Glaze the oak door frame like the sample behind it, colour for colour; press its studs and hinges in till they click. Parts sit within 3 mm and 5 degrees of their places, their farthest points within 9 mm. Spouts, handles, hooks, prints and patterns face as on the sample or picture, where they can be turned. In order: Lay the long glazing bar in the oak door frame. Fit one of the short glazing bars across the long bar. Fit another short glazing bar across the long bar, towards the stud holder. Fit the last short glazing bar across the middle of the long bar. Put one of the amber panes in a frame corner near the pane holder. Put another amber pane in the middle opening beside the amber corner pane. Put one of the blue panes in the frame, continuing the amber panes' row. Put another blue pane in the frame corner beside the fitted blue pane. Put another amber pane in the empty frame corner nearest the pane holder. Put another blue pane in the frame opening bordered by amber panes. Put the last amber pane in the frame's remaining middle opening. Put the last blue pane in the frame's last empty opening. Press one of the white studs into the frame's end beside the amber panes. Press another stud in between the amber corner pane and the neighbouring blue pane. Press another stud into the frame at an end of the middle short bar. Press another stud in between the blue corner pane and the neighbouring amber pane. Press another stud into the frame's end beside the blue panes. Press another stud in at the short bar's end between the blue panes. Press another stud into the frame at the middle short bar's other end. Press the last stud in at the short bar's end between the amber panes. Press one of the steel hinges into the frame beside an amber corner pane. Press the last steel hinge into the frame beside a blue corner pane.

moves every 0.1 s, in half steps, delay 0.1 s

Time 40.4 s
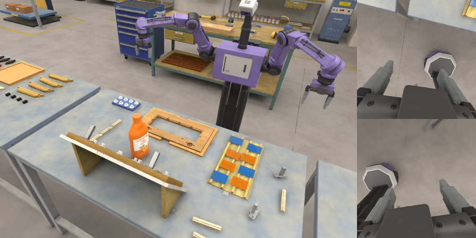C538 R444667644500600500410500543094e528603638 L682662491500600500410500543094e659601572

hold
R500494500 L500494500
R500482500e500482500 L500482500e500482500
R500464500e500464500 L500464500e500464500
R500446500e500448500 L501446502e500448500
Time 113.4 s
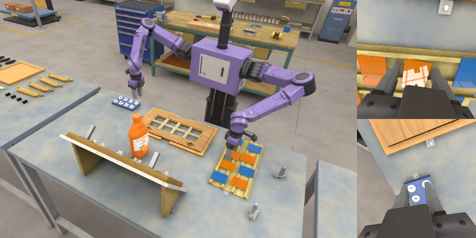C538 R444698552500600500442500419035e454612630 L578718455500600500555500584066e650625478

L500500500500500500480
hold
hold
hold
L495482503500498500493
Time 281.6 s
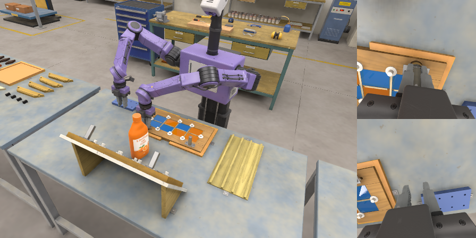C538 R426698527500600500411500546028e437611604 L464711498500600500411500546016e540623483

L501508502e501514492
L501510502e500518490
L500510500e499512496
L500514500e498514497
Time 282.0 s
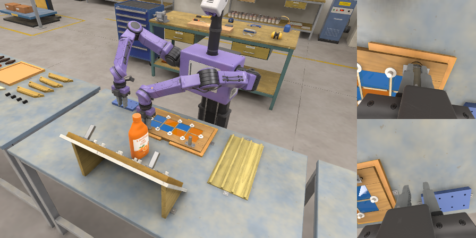C538 R426698527500600500411500546028e437611604 L464713499500600500411500546016e540625482

L500524500e498522494
L501536502e496536491
L500540500e496540491
L500546500
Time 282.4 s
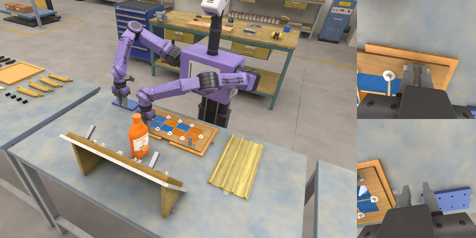C538 R426697527500600500411500546028e437611604 L464715499499600500411500546016e540628481

L500548500
L500542500
L500520500
L500498500
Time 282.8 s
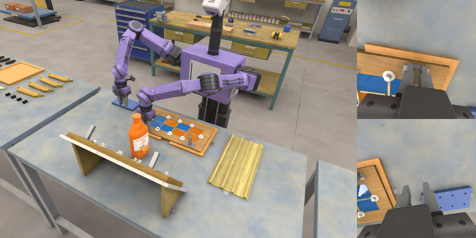C538 R427697527500600499411500546028e437611604 L464716498499600500411500546016e539630480

L500494500
hold
L500492500
hold
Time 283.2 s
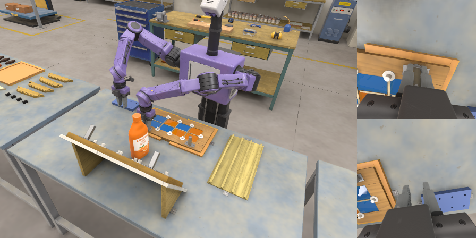C538 R426698527500600500411500546028e437611604 L464716498500600500411500546016e540629480

hold
hold
hold
hold
L501496502499502498524
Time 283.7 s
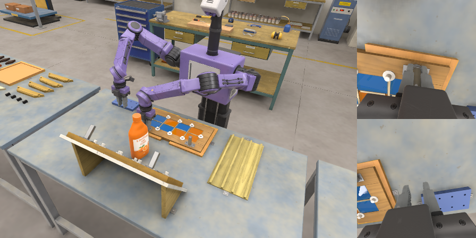C538 R426698527500600500411500546028e437611604 L464715498499600500411499546016e540629480

hold
hold
L503500500502500499500
L502486499
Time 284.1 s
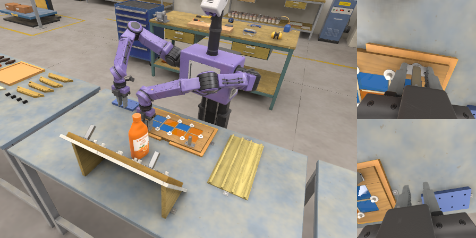C538 R426698527500600500411500546028e437611604 L464715499500600499411500546040e540628480

L502458499
L500430500e512466496
L501416502e515460497
L514424492e524458485
